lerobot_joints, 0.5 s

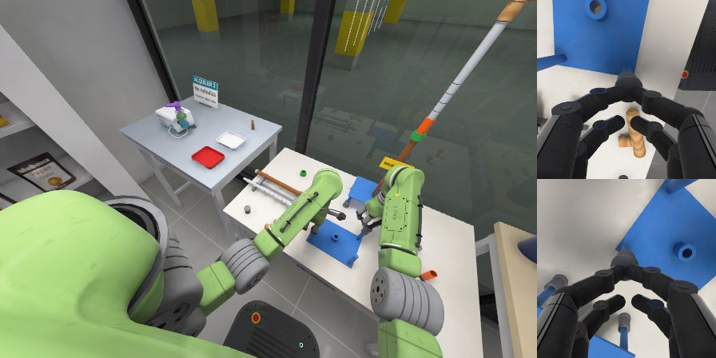R joints -2 6 69 30 131 133 15, 575 -178 825, 0 0 -100, -48 88 0, 0, tips 18 -8 147, 18 6 146, -18 13 146, -18 -9 147. L joints -25 -12 73 52 59 -146 83, 470 19 824, 1 0 -100, -100 2 -1, 2, tips 19 10 146, 18 -8 146, -18 -9 147, -18 12 146. Torso joints 622. Base. Camera 103 33 1466, 60 28 -75, 42 -91 0
{"right_j1.pos": -2.3, "right_j2.pos": 5.7, "right_j3.pos": 69.2, "right_j4.pos": 30.4, "right_j5.pos": 131.3, "right_j6.pos": 132.7, "right_j7.pos": 14.9, "right_grip.pos": 0, "right_thumb_x.pos": 18.2, "right_thumb_y.pos": -7.6, "right_thumb_z.pos": 146.9, "right_index_x.pos": 18.4, "right_index_y.pos": 6.3, "right_index_z.pos": 146.4, "right_middle_x.pos": -18.4, "right_middle_y.pos": 12.7, "right_middle_z.pos": 146.3, "right_ring_x.pos": -18.4, "right_ring_y.pos": -9.4, "right_ring_z.pos": 146.6, "left_j1.pos": -24.7, "left_j2.pos": -11.7, "left_j3.pos": 72.5, "left_j4.pos": 51.7, "left_j5.pos": 59.0, "left_j6.pos": -146.5, "left_j7.pos": 82.5, "left_grip.pos": 2, "left_thumb_x.pos": 18.7, "left_thumb_y.pos": 10.1, "left_thumb_z.pos": 146.4, "left_index_x.pos": 18.4, "left_index_y.pos": -7.9, "left_index_z.pos": 145.6, "left_middle_x.pos": -18.4, "left_middle_y.pos": -9.1, "left_middle_z.pos": 146.6, "left_ring_x.pos": -18.4, "left_ring_y.pos": 12.3, "left_ring_z.pos": 146.3, "t1.pos": 621.8, "forward.pos": 0.0, "left.pos": 0.0, "turn_left.pos": 0.0}

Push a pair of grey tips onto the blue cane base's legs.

{"right_j1.pos": -2.3, "right_j2.pos": 7.3, "right_j3.pos": 63.7, "right_j4.pos": 31.4, "right_j5.pos": 134.2, "right_j6.pos": 128.3, "right_j7.pos": 17.8, "right_grip.pos": 0, "right_thumb_x.pos": 18.3, "right_thumb_y.pos": -5.1, "right_thumb_z.pos": 146.8, "right_index_x.pos": 18.4, "right_index_y.pos": 3.7, "right_index_z.pos": 146.9, "right_middle_x.pos": -18.4, "right_middle_y.pos": 5.2, "right_middle_z.pos": 146.4, "right_ring_x.pos": -18.4, "right_ring_y.pos": -4.4, "right_ring_z.pos": 146.6, "left_j1.pos": -24.3, "left_j2.pos": -10.6, "left_j3.pos": 67.1, "left_j4.pos": 53.3, "left_j5.pos": 55.4, "left_j6.pos": -141.9, "left_j7.pos": 78.5, "left_grip.pos": 0, "left_thumb_x.pos": 18.6, "left_thumb_y.pos": 4.9, "left_thumb_z.pos": 146.3, "left_index_x.pos": 18.4, "left_index_y.pos": -4.2, "left_index_z.pos": 146.5, "left_middle_x.pos": -18.4, "left_middle_y.pos": -4.3, "left_middle_z.pos": 146.6, "left_ring_x.pos": -18.4, "left_ring_y.pos": 5.7, "left_ring_z.pos": 146.4, "t1.pos": 620.7, "forward.pos": -0.1, "left.pos": 0.0, "turn_left.pos": 0.0}
